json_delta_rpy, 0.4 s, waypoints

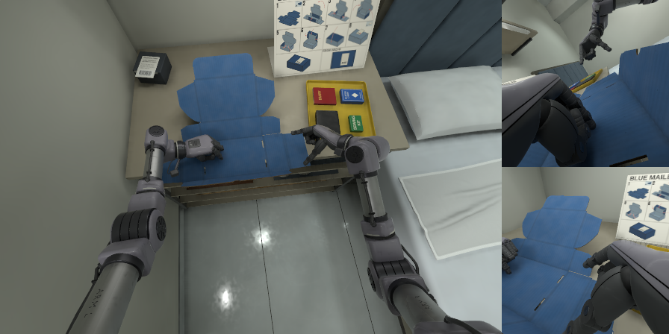R 523 -230 903, 0 61 -79, 99 10 7, 70, tips 15 -12 123, 26 102 126, 5 44 74, -11 40 66, -27 37 60. L 568 55 813, -3 -55 -83, -15 83 -54, 0, tips 21 -44 80, 20 -45 124, 5 -44 74, -11 -40 66, -27 -37 60. Base. Head -9 69. Camera 215 -8 1576, 36 -5 -93, -15 -99 0

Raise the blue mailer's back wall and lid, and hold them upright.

{"right": {"position": {"x": 83.6, "y": 10.5, "z": -13.6}, "rotation": {"roll": 6.9, "pitch": 9.0, "yaw": -12.9}, "grip": 0.74, "thumb": {"thumb_x": -0.1, "thumb_y": 0.0, "thumb_z": 0.4}, "index": {"index_x": 0.6, "index_y": 3.1, "index_z": -1.2}, "middle": {"middle_x": 0.0, "middle_y": 0.1, "middle_z": 0.0}, "ring": {"ring_x": 0.3, "ring_y": 0.1, "ring_z": 0.0}, "little": {"little_x": 0.5, "little_y": 0.1, "little_z": -0.1}}, "left": {"position": {"x": -1.8, "y": 0.0, "z": -1.9}, "rotation": {"roll": 0.5, "pitch": 0.6, "yaw": 0.1}, "thumb": {"thumb_x": 0.0, "thumb_y": -0.1, "thumb_z": -0.2}, "index": {"index_x": 0.0, "index_y": -2.3, "index_z": 1.3}, "middle": {"middle_x": 0.0, "middle_y": 0.5, "middle_z": 0.6}, "ring": {"ring_x": 0.2, "ring_y": 0.0, "ring_z": -0.1}, "little": {"little_x": 0.1, "little_y": 0.3, "little_z": 0.3}}, "base": {"forward": 0.0, "left": -0.1, "turn_left": 0.0}, "head": {"pan": 0.1, "tilt": 0.0}}
